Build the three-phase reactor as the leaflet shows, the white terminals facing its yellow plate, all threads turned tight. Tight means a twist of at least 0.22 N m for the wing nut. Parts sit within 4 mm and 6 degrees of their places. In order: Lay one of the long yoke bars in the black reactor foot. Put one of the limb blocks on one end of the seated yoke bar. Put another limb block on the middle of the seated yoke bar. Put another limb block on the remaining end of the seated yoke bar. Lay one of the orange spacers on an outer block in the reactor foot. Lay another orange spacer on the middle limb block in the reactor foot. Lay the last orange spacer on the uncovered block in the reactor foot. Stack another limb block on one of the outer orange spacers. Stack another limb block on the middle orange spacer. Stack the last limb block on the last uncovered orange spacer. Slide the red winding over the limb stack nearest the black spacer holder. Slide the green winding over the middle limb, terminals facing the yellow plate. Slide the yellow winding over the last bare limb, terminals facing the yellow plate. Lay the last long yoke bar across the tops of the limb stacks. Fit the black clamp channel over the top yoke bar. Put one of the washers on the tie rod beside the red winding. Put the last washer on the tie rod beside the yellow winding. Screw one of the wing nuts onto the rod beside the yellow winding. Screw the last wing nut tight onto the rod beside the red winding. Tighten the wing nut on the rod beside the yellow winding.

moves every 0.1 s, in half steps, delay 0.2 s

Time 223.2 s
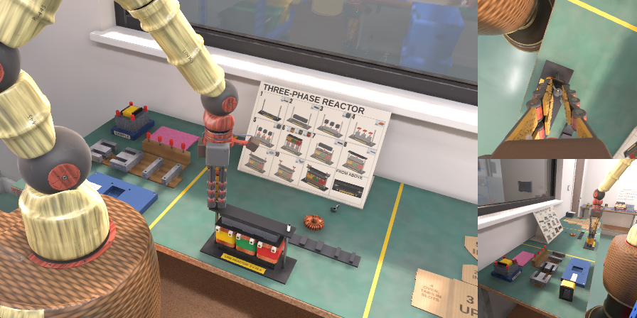C533 R498677473500600500513500599015e441528437

R498496494500620500500
R498496494500622500500
R498496494500622500500
R496496495500620500500
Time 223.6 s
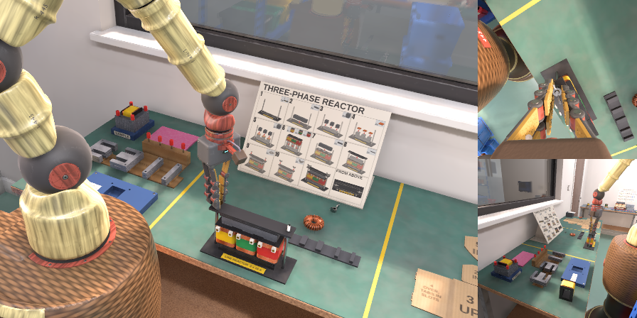C533 R498677473500600499584500554013e441527437

R496496495500620500500
R496496495500620500500
R496496495502620499500
R498496497502620499500
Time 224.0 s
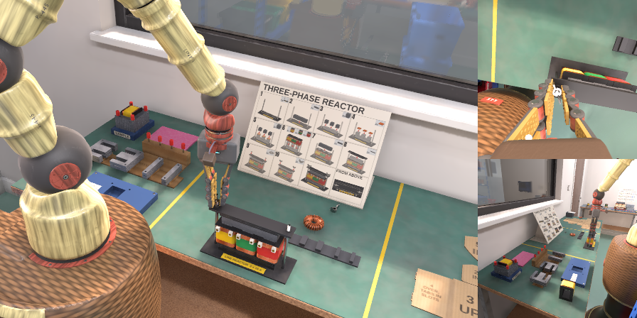C533 R498677473501600499596499470013e441527438

R498496497502620499500
R498496497503620500500
R498496497503620500500
R498496497502622499500
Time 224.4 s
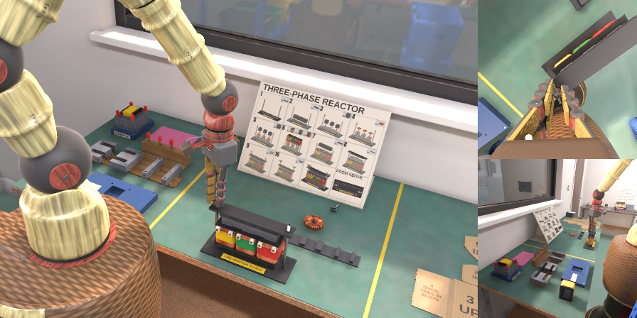C533 R498677473501600499539498408013e441527438

R498496497502622499500
R498496497502620499500
R498496497502620499500
R498496497502620499500
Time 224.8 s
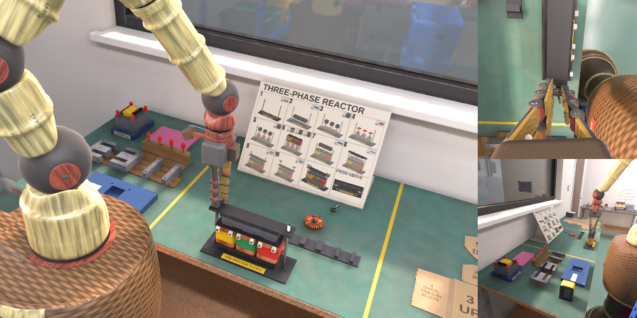C533 R498677473500600499455499411013e442527438

R498496497502620499500
R498496497502620499500
R499496496500622497500
R499496496500622497500
